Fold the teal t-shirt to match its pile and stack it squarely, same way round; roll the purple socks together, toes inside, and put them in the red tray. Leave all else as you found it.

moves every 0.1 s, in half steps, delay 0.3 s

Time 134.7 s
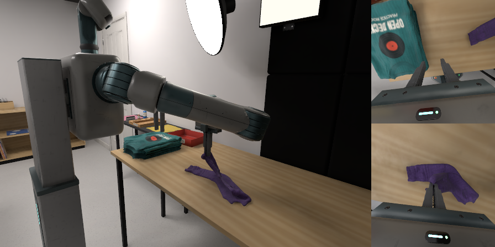C513 R527599496500600500576500435004e553539415 L461581551500600500565500424051e396517606

hold
hold
hold
hold
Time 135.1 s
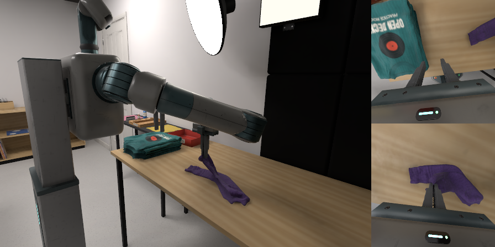C513 R524603499500600500575500434004e552541419 L460581551500600500565500424051e396517606

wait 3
R496504501
R493510506
R486520511
R483526516
R479532517
R479534517
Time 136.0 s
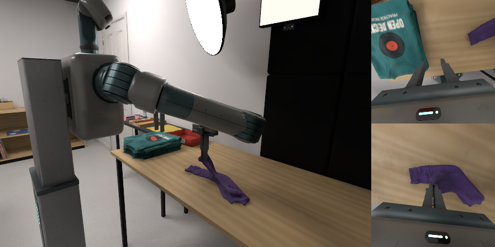C513 R524604499500600500575500434004e552542419 L460581551500600500565500424051e396517606

R477534517
R479534519
R479534519
R479536517
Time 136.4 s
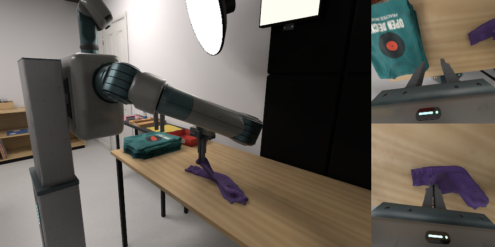C513 R521609502500600500575500434004e551545422 L460581551500600500565500424051e396517606

R479536517
R480538512
R482538512
R484538510
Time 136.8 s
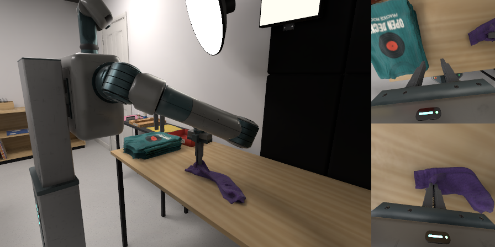C513 R517615505500600500575500434004e549549426 L460581551500600500565500424051e396517606

R486532509
R489526506
R493516504
hold
